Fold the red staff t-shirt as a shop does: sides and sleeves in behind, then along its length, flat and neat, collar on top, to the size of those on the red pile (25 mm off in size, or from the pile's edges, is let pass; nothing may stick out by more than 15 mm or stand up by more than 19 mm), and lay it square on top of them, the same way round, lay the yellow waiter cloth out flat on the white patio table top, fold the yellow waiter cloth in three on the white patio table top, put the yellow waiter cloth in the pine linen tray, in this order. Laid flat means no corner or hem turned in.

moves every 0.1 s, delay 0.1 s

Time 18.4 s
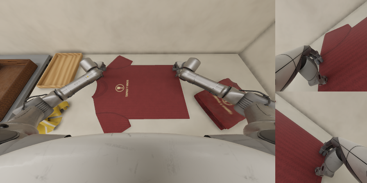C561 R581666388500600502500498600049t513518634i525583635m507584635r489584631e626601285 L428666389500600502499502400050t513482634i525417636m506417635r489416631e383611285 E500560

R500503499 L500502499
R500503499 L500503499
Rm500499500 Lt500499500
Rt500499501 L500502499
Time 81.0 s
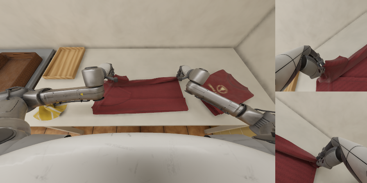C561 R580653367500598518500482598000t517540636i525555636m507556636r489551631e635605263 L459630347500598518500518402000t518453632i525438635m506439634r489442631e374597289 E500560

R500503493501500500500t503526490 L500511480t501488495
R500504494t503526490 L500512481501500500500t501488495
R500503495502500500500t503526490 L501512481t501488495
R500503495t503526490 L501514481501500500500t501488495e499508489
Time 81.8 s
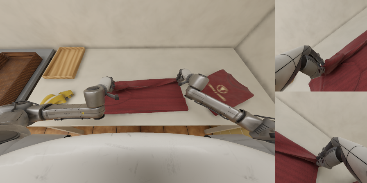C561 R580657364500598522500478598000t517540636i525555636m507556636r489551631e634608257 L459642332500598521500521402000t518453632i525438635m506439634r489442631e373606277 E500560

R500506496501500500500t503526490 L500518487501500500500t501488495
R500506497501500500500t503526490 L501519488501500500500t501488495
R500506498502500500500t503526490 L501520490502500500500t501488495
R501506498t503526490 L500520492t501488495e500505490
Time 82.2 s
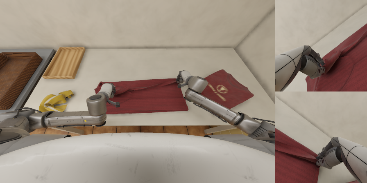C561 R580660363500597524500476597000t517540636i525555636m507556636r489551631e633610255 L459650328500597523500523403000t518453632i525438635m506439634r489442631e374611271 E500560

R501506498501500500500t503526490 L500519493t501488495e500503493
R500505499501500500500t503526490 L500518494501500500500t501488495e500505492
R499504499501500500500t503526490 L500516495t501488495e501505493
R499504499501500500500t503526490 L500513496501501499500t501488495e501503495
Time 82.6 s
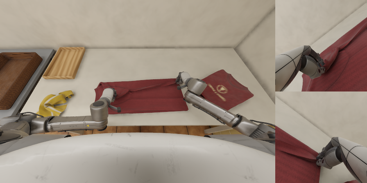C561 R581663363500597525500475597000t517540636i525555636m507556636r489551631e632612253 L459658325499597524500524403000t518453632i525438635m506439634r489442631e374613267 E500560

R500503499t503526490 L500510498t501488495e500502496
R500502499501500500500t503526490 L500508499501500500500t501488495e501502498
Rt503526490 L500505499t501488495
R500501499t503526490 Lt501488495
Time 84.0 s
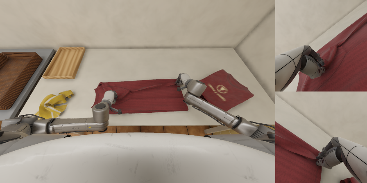C561 R581664360500597523500477597000t517540636i525555636m507556636r489551631e632612252 L460663325500597523500523403000t518453632i525438635m506439634r489442631e374614266 E500560

Rt503526490 Lt501488495
Rt503526490 L499500499t501488495
Rt503526490 Lt501488495
Rt503526490 Lt501488495
Rt503526490 Lt501488495
R500499499499500500500t502520493i498491497m500497498r500504501 L500500499499500500500t500493497i499507497m500501499r500497501
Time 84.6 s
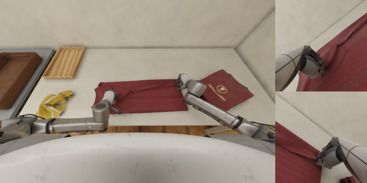C561 R581664360500597523500477597000t517540636i525555636m507556636r489551631e632612252 L460663325500597523500523403000t518453632i525438635m506439634r489442631e374614266 E500560

R500499499498500500500t500504496i500505500m500508499r500512501 L499501499498500499500t498506500i499497499m500493500r500490501
R500499499497500500500t498489499i500518500m500512500r500525502 L499500499498500499500t497518502i500488500m500486501r500485500
Rt498485499i500521500m500517500r500519500 L499500498497500500500t496521502i500486501m500486501r500489499
R500500499497500500500t497483500i500520498m500514501r500509499 L500500498497500500500t497517502r500490500
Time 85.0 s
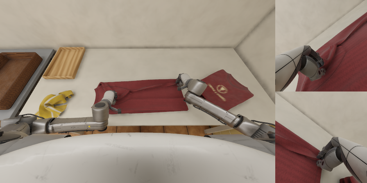C561 R581664360500598519500481598019t516532634i525568637m507568635r489572633e633610254 L459664325501598519500519402024t516468633i525428635m506427635r489429631e374613267 E500560

R500500498496500500500t499492500i500509499r500504498 L500500498496500500500t499507501r500494500
R500499496496500500500t500498500 L500499497496500500500
R499499495495500500500i500499500 L501499495495501500500
R499499493495500500500 L501500493495500500500
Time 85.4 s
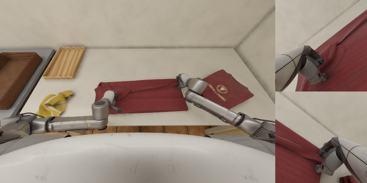C561 R581665358500599513500487599036t514525634i525577636m507577636r489576631e634608256 L460664323501599513499513401035t514475634i525424635m506424635r489423631e374613268 E500560

R500499492495500500500 L500500492496500500500
R500499491496500500500 L501500490496500500500
R499499489496500500500e505492503 L502499488495500500500e501500504
R500499488496500500500 L502499488496500500500
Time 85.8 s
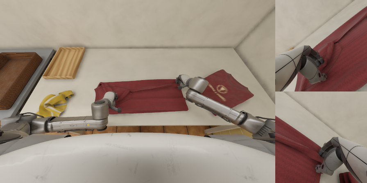C561 R581665354500600506500494600036t514525634i525577635m507577636r489576631e636605257 L460664319501600506500506400035t514475634i525424635m506424635r489423631e374613268 E500560

R500499488497500500500 L502499488497500500500
R499499487497500500500 L502499487497500500500
R500498487497500500500 L501499487
R500496488 L501497488498500500500
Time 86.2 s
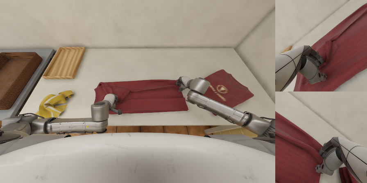C561 R581664349500600502501498600036t514525634i525577635m507577636r489576631e638603255 L461664314501600502500502400035t514475634i525424635m506424635r489423631e374614267 E500560

R500494489498500500500 L500494490497500500500
R500490491 L498490495
R501485493 L495485500
R502481494 L488482507e490485508
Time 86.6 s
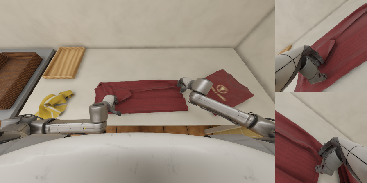C561 R581660345500600500501500600036t514525634i525577635m507577636r489576631e640600253 L460660312501600500500500400035t514475634i525424635m506424635r489423631e373613266 E500560

R504479494 L482480514e483476510
R505479493 L474480520e478468507
R505479493 L467480524e474460504
R506479492 L464481526
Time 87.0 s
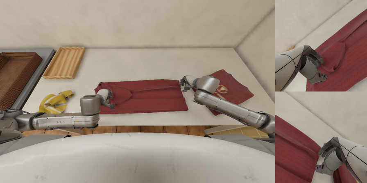C561 R584652343500600500501500600036t514525634i525577635m507577636r489576631e644593252 L450651320500600499499499400035t514475634i525424635m506424635r489423631e364599269 E500560

R506480493 L463481527
R506483493499500500500 L465484524
R505486494 L469487519
R504491495 L477490514
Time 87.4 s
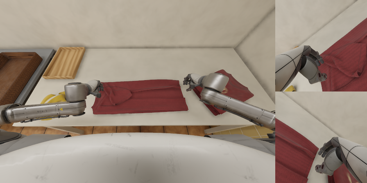C561 R586644340500600500501500600036t514525634i525577635m507577636r489576631e648586250 L435645331501600499499499400035t514475634i525424635m506424635r489423631e355582267 E500560

R503494496 L486494509
L493497505
R501498499 L497498501
hold
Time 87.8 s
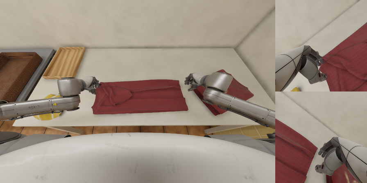C561 R587643339500600499501501600036t514525634i525577635m507577636r489576631e649585250 L431643334501600499499499400035t514475634i525424635m506424635r489423631e353578266 E500560

hold
R500499498500498500500 L504500501500501500500
R499499497500496500500 L508499504500503500500
R499500496500494500500 L515498508500507501500e506503516
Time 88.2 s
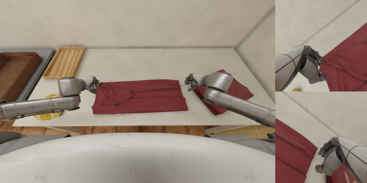C561 R587643339500600499498501600036t514525634i525577635m507577636r489576631e649584249 L433643335501600499497500400035t514475634i525424635m506424635r489423631e354579268 E500560

R499500494501491500500 L523497512500509500500e510506522
R498500493501488500500 L529497515500511500500e513508526
R498500492500487500500 L533497516501513500500e516509529
R498501491500486500500 L535497517501514500500
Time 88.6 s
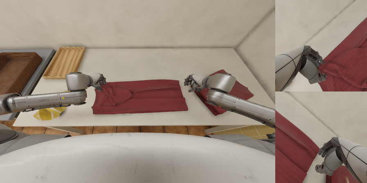C561 R586643336501600500481500598036t514525634i525577635m507577636r489576631e651578247 L445642341500600500481500402035t514475634i525424635m506424635r489423631e359582279 E500560

R498501491500486500500 L535497517500514500500
R498500491500486500500 L535497517500513500500
R498500492500486501500 L536497515500513499500
R497501492500486501500 L537498514501513499500
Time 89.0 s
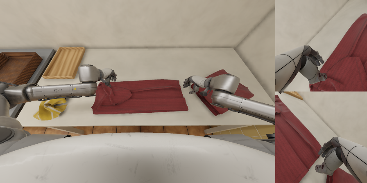C561 R585644333501600500460500592036t514525634i525577635m507577636r489576631e653570246 L460642349499600499461499408035t514475634i525424635m506424635r489423631e368585292 E500560

R497501492500486500500 L537498514501513500500e523501529
R497501491500486500500 L538498513501514500500
R498501492500486500500 L539498512500514499500
R498501492500486501500 L539499510500513499500
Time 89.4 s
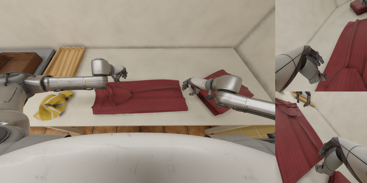C561 R584645329501600501442500581036t514525634i525577635m507577636r489576631e654564248 L477642355499600500443499418035t514475634i525424635m506424635r489423631e379585304 E500560

R498501492499487501500 L539498508500513499500
R497501492499487500500 L540498507500513499500
R497501492500486500500 L540499506501513499500e531495525
R497501492500486500500 L541500504501513500500e532495524
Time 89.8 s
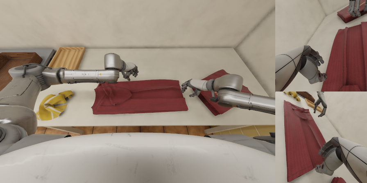C561 R583646326501600501426500567036t514525634i525577635m507577636r489576631e655557251 L495642358499600500428499431035t514475634i525424635m506424635r489423631e392584315 E500560

R497501492500486500500 L541499503500513499500
R497502491500486500500 L541499503500513499500
R496501491499486500500 L541500503501513499500
R496501492499486500500 L541502502500513499500
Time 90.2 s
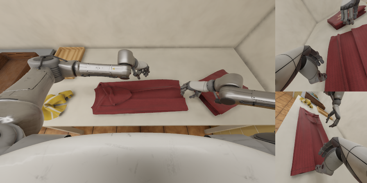C561 R582647323501600501413500550036t514525634i525577635m507577636r489576631e654552255 L514642360499600500415499447035t514475634i525424635m506424635r489423631e407583324 E500560

R497501493499486500500 L542502502500513499500
R497502493499486500500 L541502502501513500500
R497502493500487500500 L541504501501513500500
R496502492500487500500 L541504501500512499500e543491511
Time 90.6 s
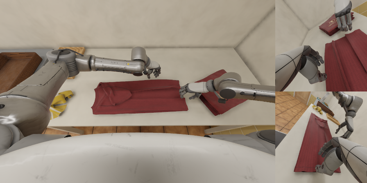C561 R581648320500600501405500531036t514525634i525577635m507577636r489576631e653549259 L532644361499600500406499465035t514475634i525424635m506424635r489423631e424580330 E500560

R496502492500487500500 L541504501500511499500e545491509
R496503493500488500500 L541505501501511499500e546493506
R497504494499489500500 L541506500501510499500
R497504495499490499500e497503512 L540507500500509499500
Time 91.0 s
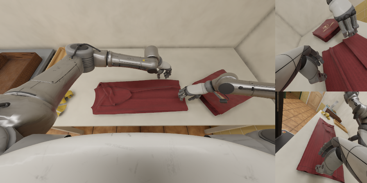C561 R580650317500600500401500513036t514525634i525577635m507577636r489576631e652551262 L551647362499600500402499482035t514475634i525424635m506424635r489423631e444576333 E500560

R496505495500491499500e497505510 L540509500500509499500
R496508495500492500500 L539511500501508499500
R497511495500493501500 L537515499501506499500
R497513497500495501500 L531519498501504499500
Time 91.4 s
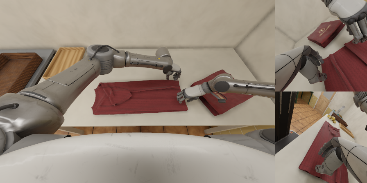C561 R579655316500600500400500500036t514525634i525577635m507577636r489576631e651554265 L569653362500600499400500494035t514475634i525424635m506424635r489423631e466578329 E500560

R497514498500497500500 L523520498501503499500e539509484
R498511498500498500500 L514515499e529504488
R498506498 L507508500e519502491
L502503499501500499500e511501495
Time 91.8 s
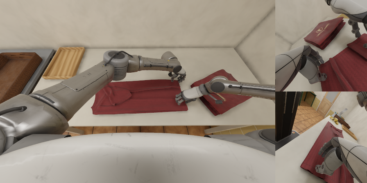C561 R578659315499600500400499497036t514525634i525577635m507577636r489576631e650558266 L576660362501600500400501497035t514475634i525424635m506424635r489423631e477580324 E500560

L500500498e506501497
hold
hold
R499500499
hold
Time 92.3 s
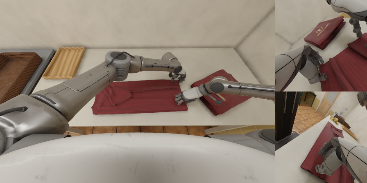C561 R578660315499600500400499497036t514525634i525577635m507577636r489576631e651558266 L577660362501600500400501497035t514475634i525424635m506424635r489423631e478580324 E500560

L497498498
hold
hold
L498498498
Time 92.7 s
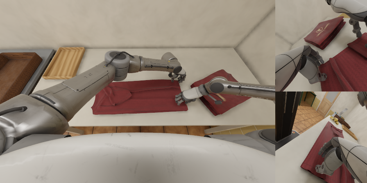C561 R578660315499600500400499497036t514525634i525577635m507577636r489576631e651558266 L576660362501600500400501497035t514475634i525424635m506424635r489423631e478580324 E500560

hold
hold
R499504498 L499503498
R498513498500500501500 L500512499
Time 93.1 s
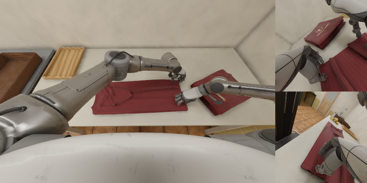C561 R578660315499600500400499497036t514525634i525577635m507577636r489576631e651559266 L576661362501600500400501497035t514475634i525424635m506424635r489423631e478580324 E500560

R498515498 L500514499
R498508498 L499509499
R499503499 L498503499
R498501499 L498500498
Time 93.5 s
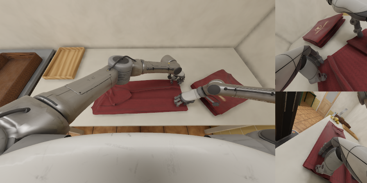C561 R578665315498600500400498497035t514525634i525577635m507577636r489576631e650562267 L576665362501600500400501497035t514475634i525424635m506424635r489423631e480583321 E500560

R498501499 L498501498
R499502499 Lm501500500
R499502499 L499501498
Li500501500
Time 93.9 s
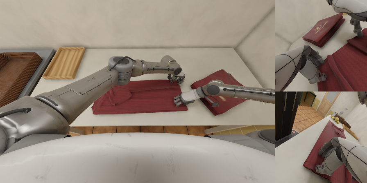C561 R578666315498600500400498497035t514525634i525577635m507577636r489576631e650563267 L577666362501600500400501497035t514475634i525424635m507424635r489423631e481584321 E500560

R499501499
Rt500501500m500499500 Lm500500501
hold
Ri501499500
Rm499500499
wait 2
Rt500502500i500498500 L498501498t500499499i500501500m500501500r500501500
Rt501505500i499495500m501496501r500496500 Lt501495500i500504500m500505500r500505500
Li500505500
